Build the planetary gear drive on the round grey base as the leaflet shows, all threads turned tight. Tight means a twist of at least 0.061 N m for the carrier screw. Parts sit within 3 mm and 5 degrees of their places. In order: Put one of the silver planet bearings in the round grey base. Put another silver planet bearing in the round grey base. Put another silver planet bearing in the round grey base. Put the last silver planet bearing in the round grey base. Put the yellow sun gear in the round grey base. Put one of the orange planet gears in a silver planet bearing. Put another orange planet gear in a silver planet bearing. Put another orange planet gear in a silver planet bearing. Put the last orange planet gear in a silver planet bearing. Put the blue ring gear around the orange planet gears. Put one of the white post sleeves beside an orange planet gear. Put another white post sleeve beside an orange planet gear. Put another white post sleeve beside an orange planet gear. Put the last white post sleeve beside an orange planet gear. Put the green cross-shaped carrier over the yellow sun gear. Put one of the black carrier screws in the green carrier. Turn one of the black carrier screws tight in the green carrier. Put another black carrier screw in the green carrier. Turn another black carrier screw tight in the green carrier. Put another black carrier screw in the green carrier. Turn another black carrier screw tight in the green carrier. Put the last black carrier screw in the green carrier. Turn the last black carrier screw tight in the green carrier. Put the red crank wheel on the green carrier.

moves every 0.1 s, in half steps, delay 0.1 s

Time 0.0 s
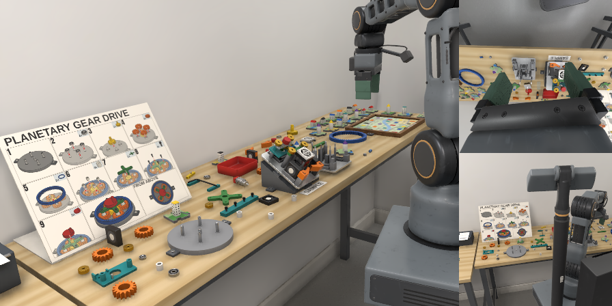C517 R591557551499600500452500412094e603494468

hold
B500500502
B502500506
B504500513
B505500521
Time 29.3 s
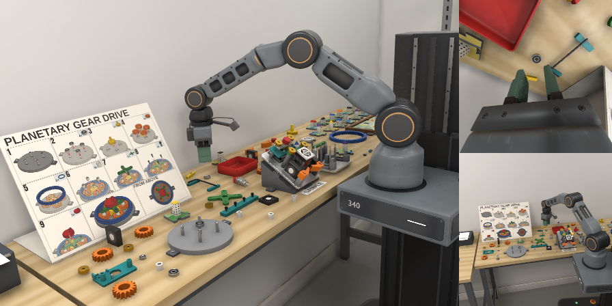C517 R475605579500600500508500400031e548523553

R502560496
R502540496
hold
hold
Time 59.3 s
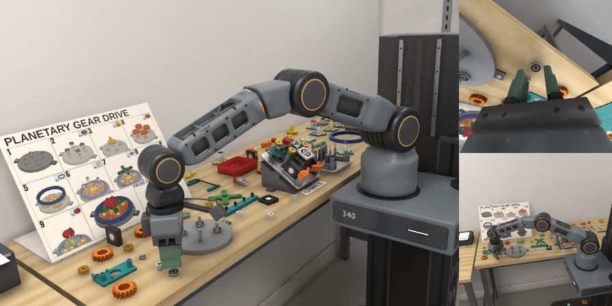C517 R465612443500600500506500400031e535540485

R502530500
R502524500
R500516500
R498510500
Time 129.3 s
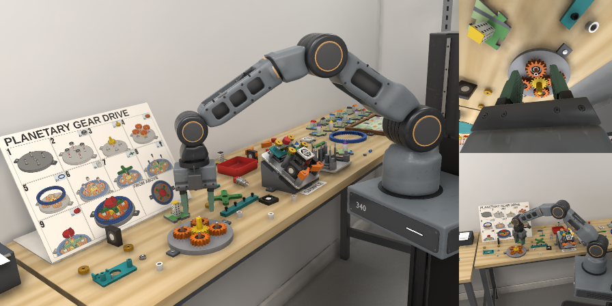C517 R476605492500600500600500505049e551523508

R531470585500534500500
R536490597502534500500
R537500602502534500500
R537500602500534500497
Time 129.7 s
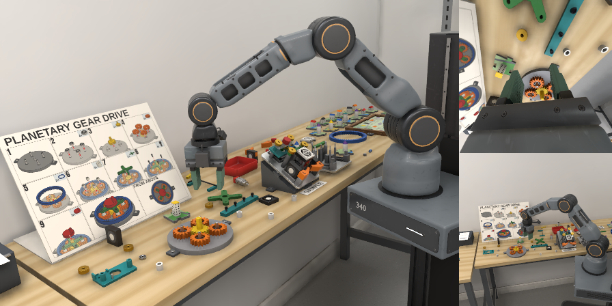C517 R482599511500600500598500480049e558515516

R537498602500532500500
R537500602500532500500
R537500602502534500494
R537500604502534498491
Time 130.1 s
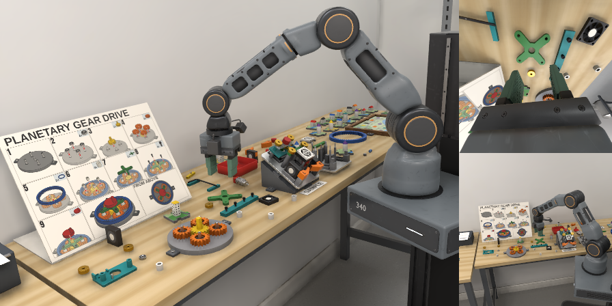C517 R491600534500600500590500456049e563510525

R539498602500534500500
R542500599500534500492
R546500598502534500500
R548500598502534500497
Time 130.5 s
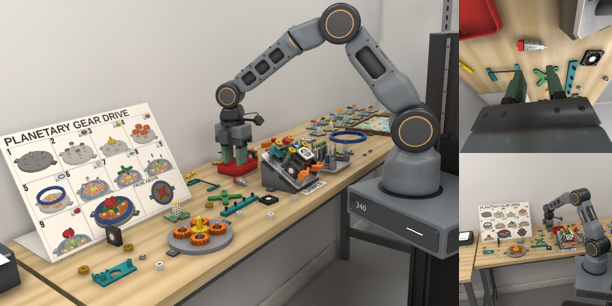C517 R499599556500600500575500434037e568508533

R552500595500534500500
R556500594500534500497
R559498591502532500500
R561498589502532498497
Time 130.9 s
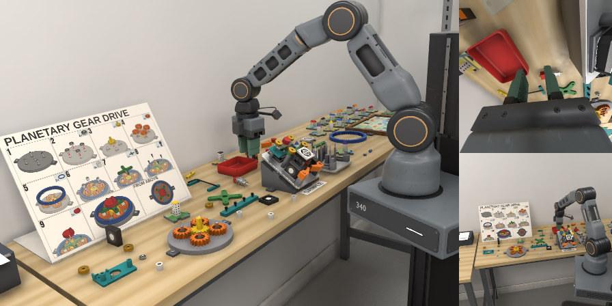C517 R511599577500600500555500417031e573506541

R564500586500534498500
R568502585500534500497
R573500582502534500500
R577498579502534500500
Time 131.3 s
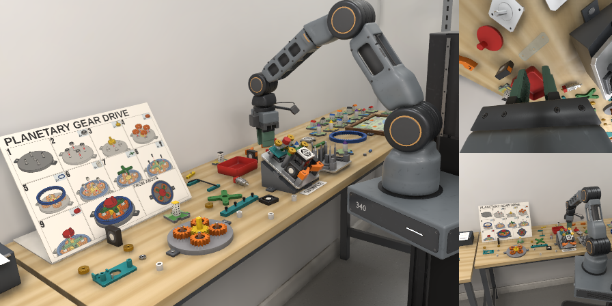C517 R525599596500600499533500405025e579506548

R578500575502534500500
R580500573500534500500
R581500570500534500500
R585500569502534498500
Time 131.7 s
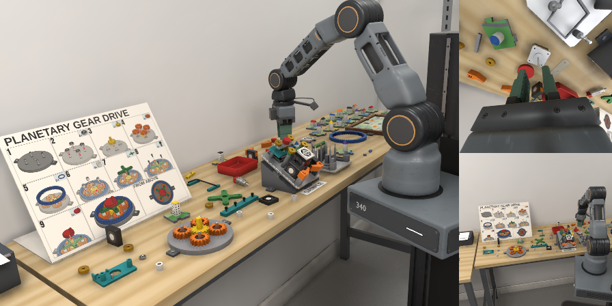C517 R543599612499600500507500400025e585506554

R588500565502532498500
R590500562500534500500
R590500562500534500500
R590500562500534500500
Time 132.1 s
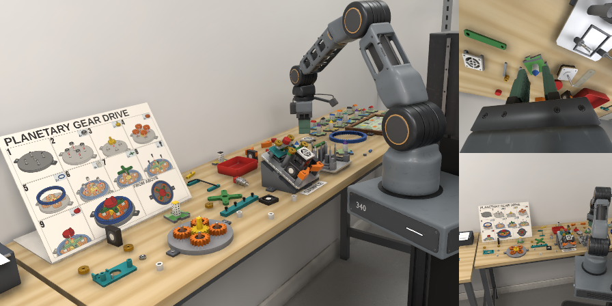C517 R562599627500600500481500402025e592507560

R589500560502534500500
R589500560502534498500
R589500560500534498500
R589502560500532500500
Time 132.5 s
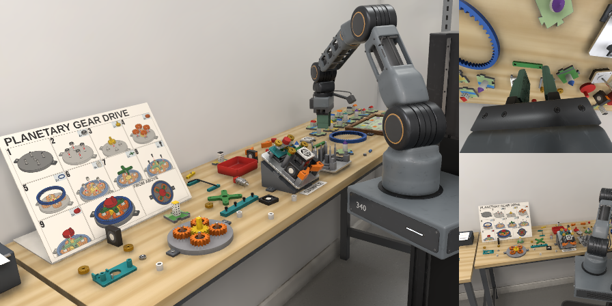C517 R581599640500600500457500410025e599510567

R582518556502532500500
R570534548502530500500
R541540530500522500500
R517536511500514498500
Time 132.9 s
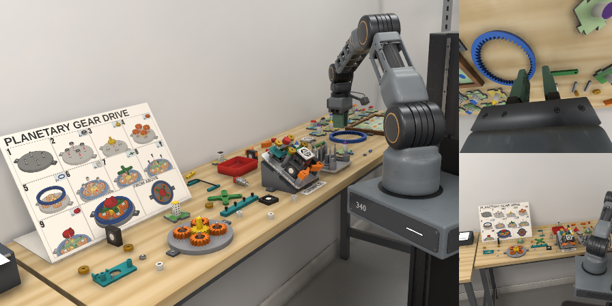C517 R598604651500600500437500422025e605516575

R502522502
hold
hold
hold
hold
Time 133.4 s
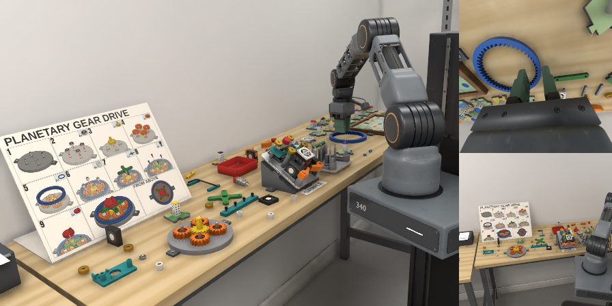C517 R599608652500600500434500425025e606519578

R496508501
R492516502
R490528502
R490534502500498502500
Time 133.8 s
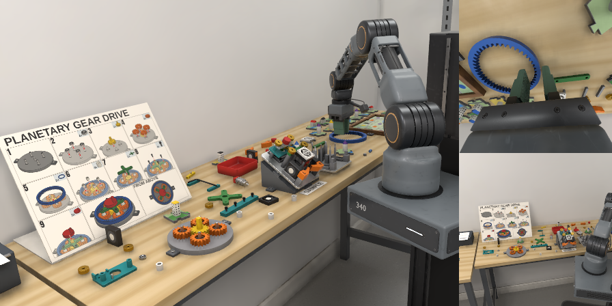C517 R598610652501600500434500425025e606520579

R494532501
R498522500500500500500
R500512500
R500506500
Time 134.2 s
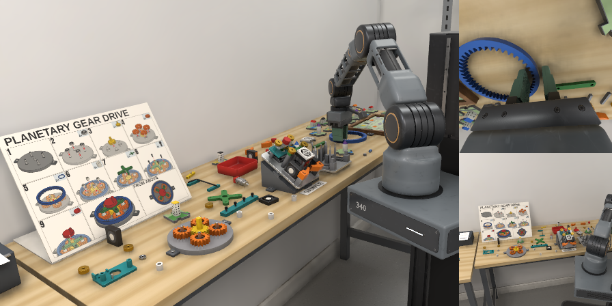C517 R597616653500600500434500424025e605523581

hold
R500500500
R500500500500500500481
hold
hold
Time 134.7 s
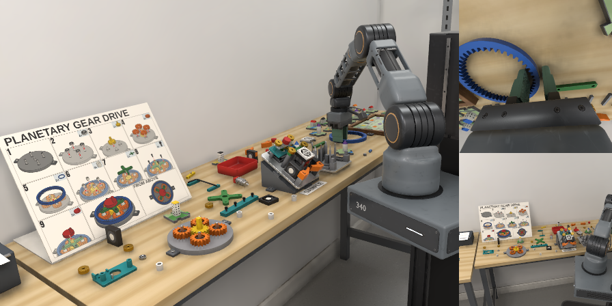C517 R597617653500600500434500424025e605523582

hold
hold
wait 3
R500494500
R500486500
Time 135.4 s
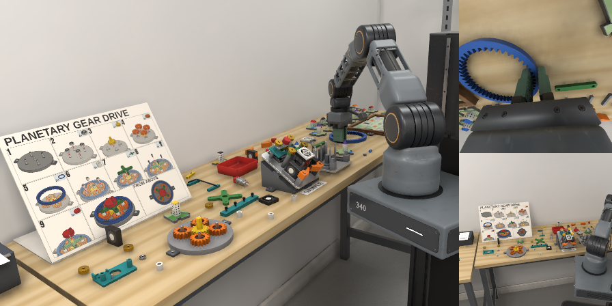C517 R597617653500600500434500424014e605523582

R500476500
R498462498
R488436492
R472416484
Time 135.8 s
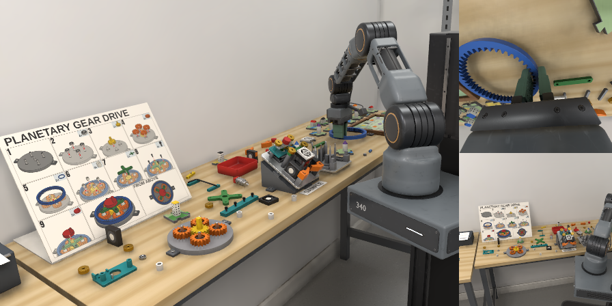C517 R597612653500600500434500424014e605521580

R446430467
R422458454
R410482446
R407494443
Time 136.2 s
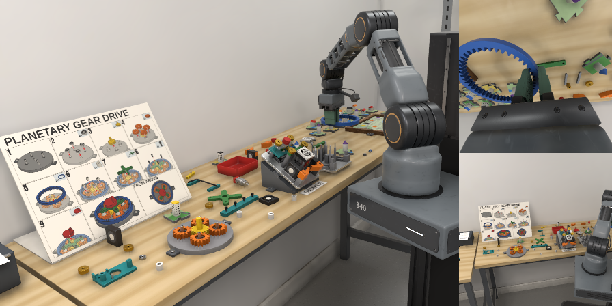C517 R586598646500600500434500424014e601513571

R407500441
R405500441
R405500441
R406500443
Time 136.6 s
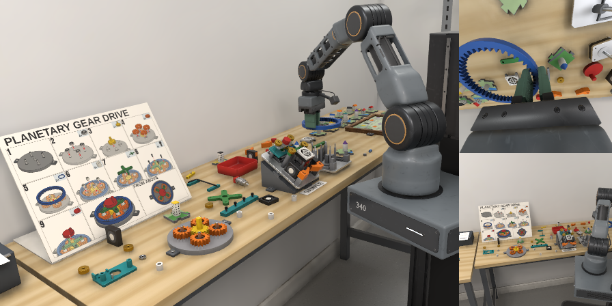C517 R565597633500600500434500424014e594509564

R406500443
R407500443
R407500441
R409500438
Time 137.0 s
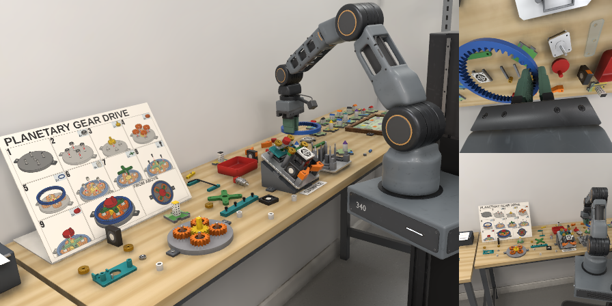C517 R545597620500600500434500425014e586508559

R412498433
R413498431
R417500428
R420502425
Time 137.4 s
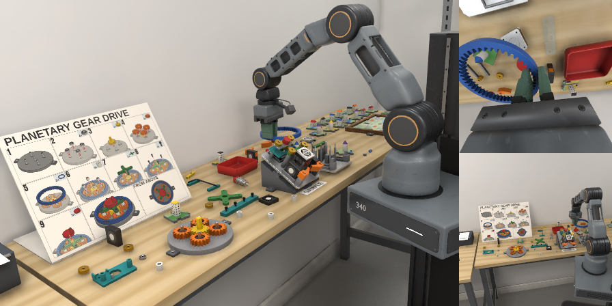C517 R525597606500600500434500424014e578509554

R423500421
R427498418
R430500415
R434500412
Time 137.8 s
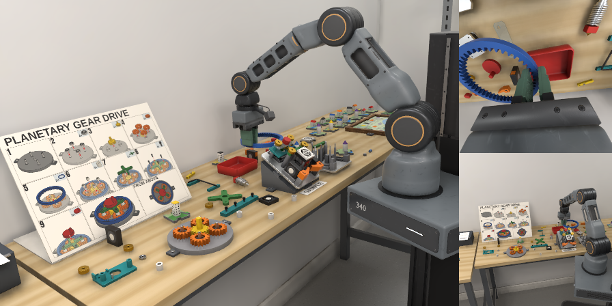C517 R508597589500600500434500424014e571510547

R437500409
R442500406
R446500403500500502500
R451500400
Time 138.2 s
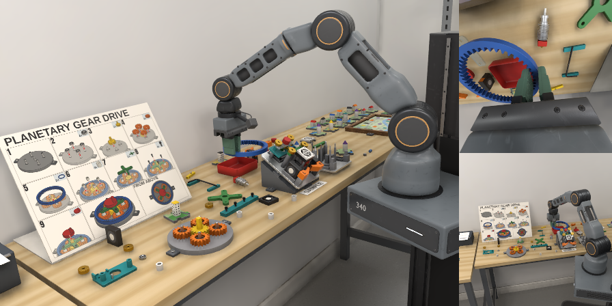C517 R495597569500600500434500425014e565512540

R455500399
R459500398
R463500398
R467500395
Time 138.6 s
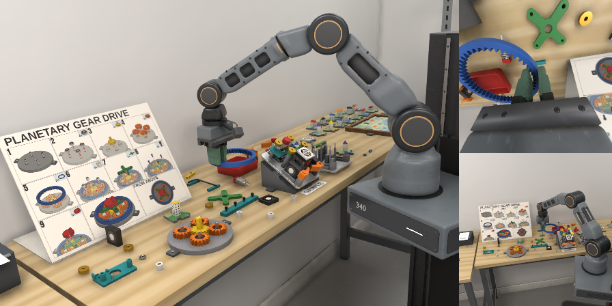C517 R485597547500600500434500425014e560513531

R470500394
R472498393
R474500393
R476500393
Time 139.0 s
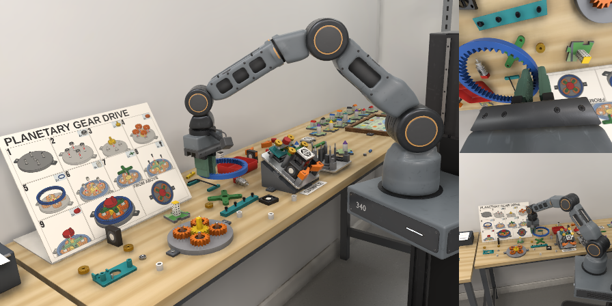C517 R478597523500600500434500425014e556516522

R476500393
R476500393
R476502393
R476500393
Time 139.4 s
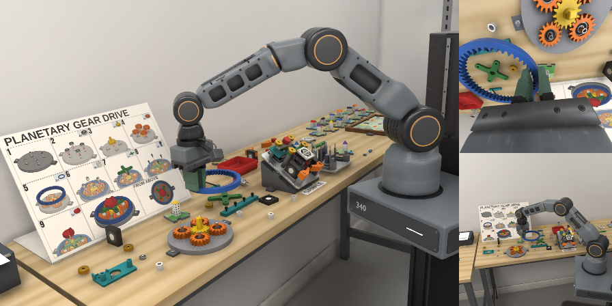C517 R473597500500600500434500425014e552521512

R476500393
R477506396
R481528412
R485550434
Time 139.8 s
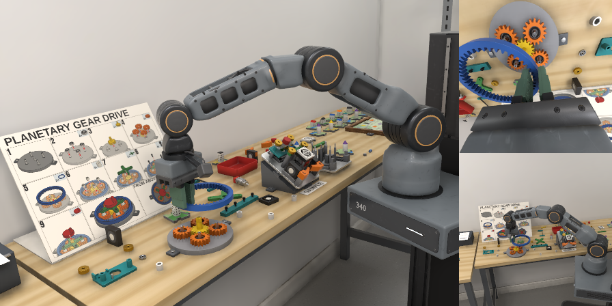C517 R468598476500600500434500425014e547532501

R492554463
R495542489
R500522500
R500508502
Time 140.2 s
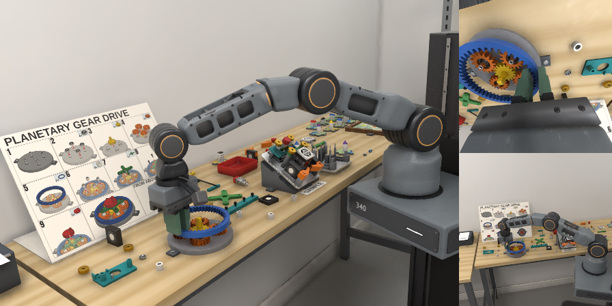C517 R466608467500600500434500424014e543541496

hold
hold
hold
R500502502
R500506502
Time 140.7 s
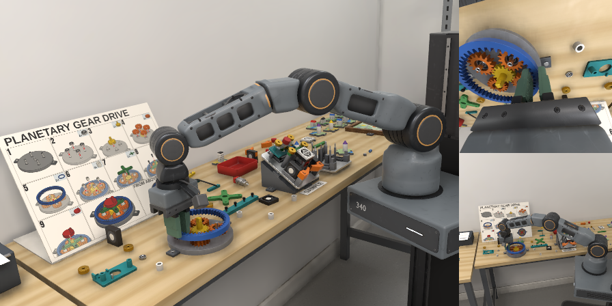C517 R466609467500600500435500424014e543542496

R500510500
R500510500
R500508500
R500508500
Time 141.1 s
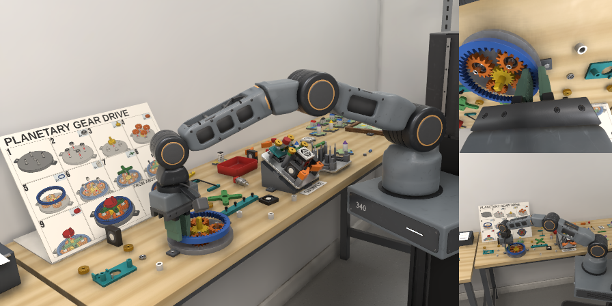C517 R466611467500600500435500424014e543542496

R500510498
R500510500
R500508500
R500508500
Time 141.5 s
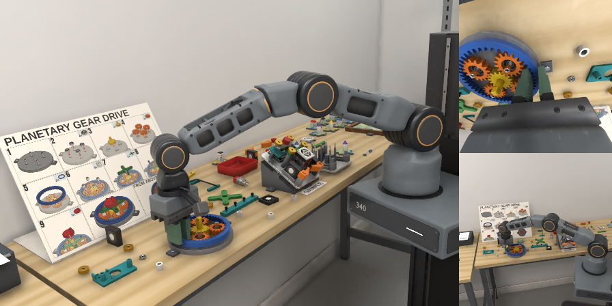C517 R466613467500600500434500424014e542543496

R500506500
hold
hold
R500500500502500500510
R500500500502500500504
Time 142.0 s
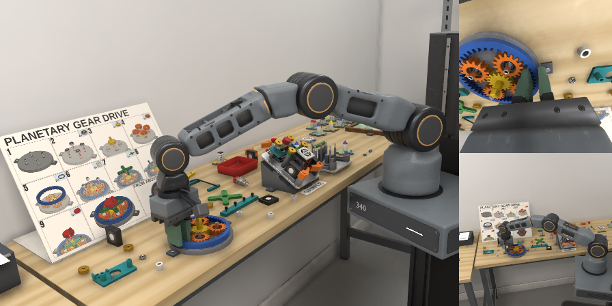C517 R466614467500600500434500424014e542544496

hold
hold
hold
hold
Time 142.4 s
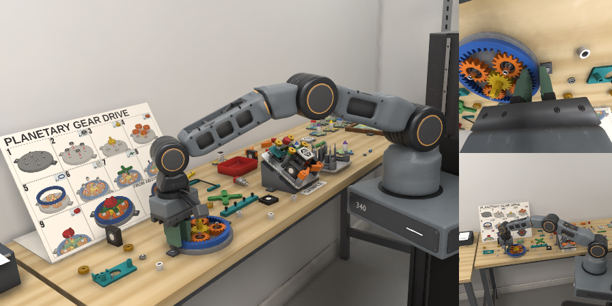C517 R465614467500600500434500424017e542544496

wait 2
R500490502
R500480502
R500460502
R503446505
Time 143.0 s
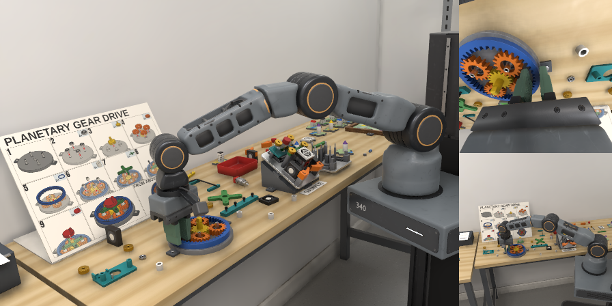C517 R465612467500600500434500424017e542543496

R519442520500496500500
R538450541500494500503
R554468560500494500500
R563490570500494500505
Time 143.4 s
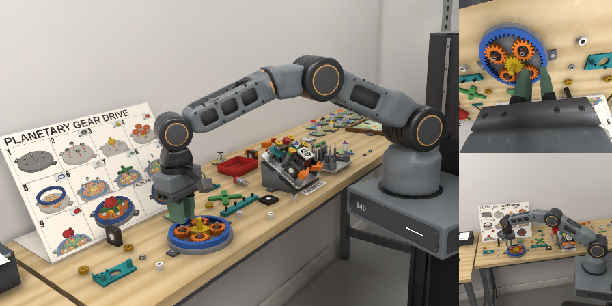C517 R470601472500600500436500423018e547532499

R565500574500492500500
R565500574500492500500
R567498573500494498500
R565500574500494498500
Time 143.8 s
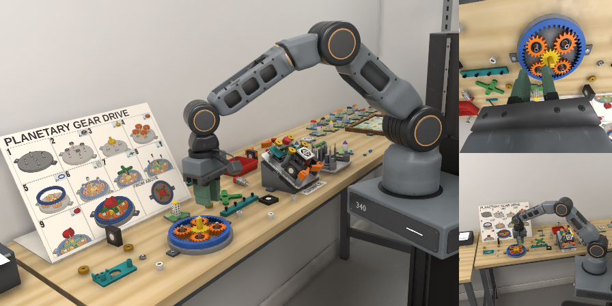C517 R484599487499600500441499420023e558516507

R563504570502494500500
R557510561502494500500
R535518539
R515524519500498498500
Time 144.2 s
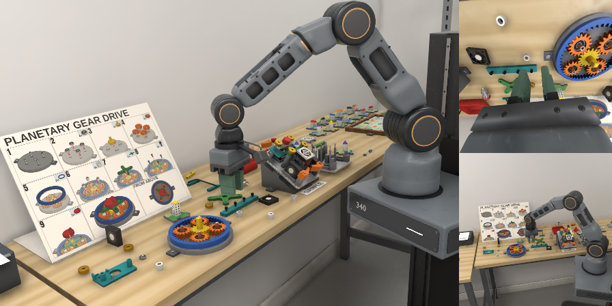C517 R497600502499600500444500417023e568507514

R503518505
hold
hold
hold
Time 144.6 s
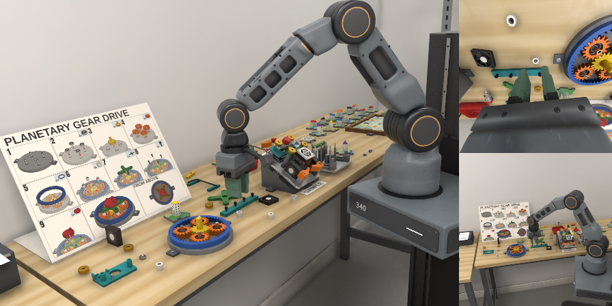C517 R499604505500600500445500417023e568507515

R500500500500504500500
R500502500500508500500
R500502498500516500500
R500506498500520500500
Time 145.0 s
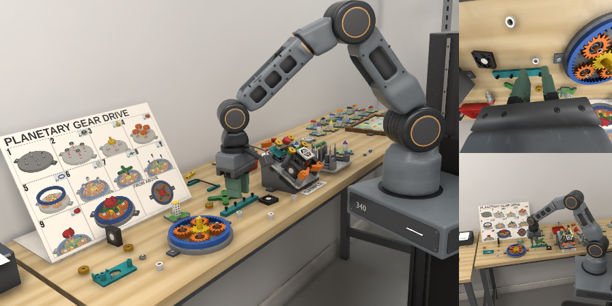C517 R499604505500600500441500419023e568507515

R502522500500514500500
R502538500
R500544500
R500542500
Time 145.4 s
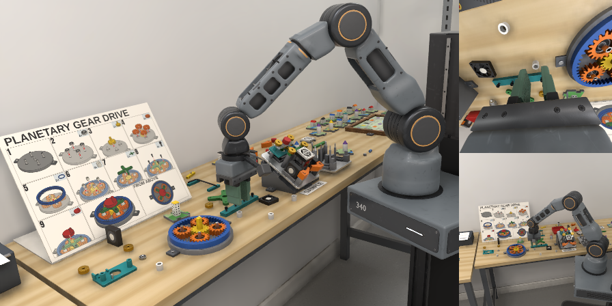C517 R499610505500600500435500424023e566508514

R500526500
R500508500
hold
hold
R500504500
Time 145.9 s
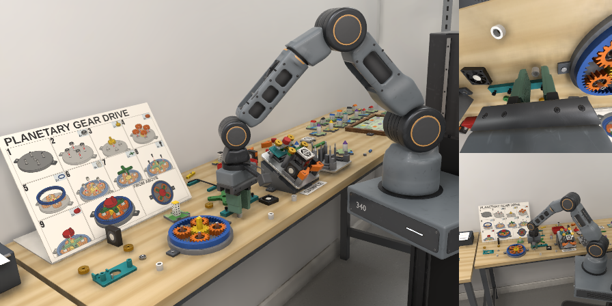C517 R499614505500600500435500424023e563510514

R500510500
R500512500
R500510500
R500506502
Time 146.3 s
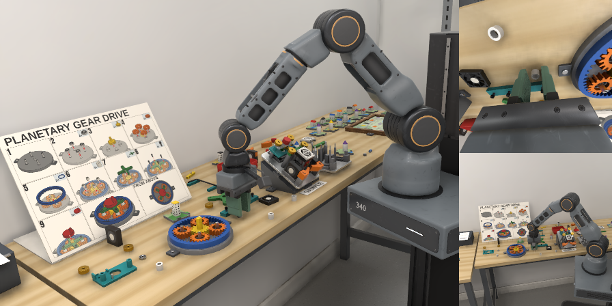C517 R499616505500600500435500424023e562511514

R500504500
R500504500
hold
hold
